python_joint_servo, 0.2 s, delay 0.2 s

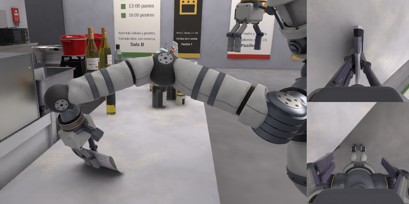R joints 165 6 94 73 -39 -111 78, 281 10 343, 0 0 -100, 0 -100 0, 120. L joints 136 23 -65 61 69 -94 -54, 413 513 46, 17 -41 -90, 34 -83 44, 9. Torso joints 382. Camera -243 794 420, 77 -58 -28, -60 -80 0
right.servo_j([2.882, 0.110, 1.641, 1.267, -0.685, -1.940, 1.369])
right.gripper.move(0.120)
left.servo_j([2.368, 0.410, -1.142, 1.065, 1.197, -1.649, -0.937])
left.gripper.move(0.009)
torso.move(0.382)

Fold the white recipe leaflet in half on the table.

left.servo_j([2.349, 0.445, -1.132, 1.034, 1.196, -1.641, -0.944])
left.gripper.move(0.004)
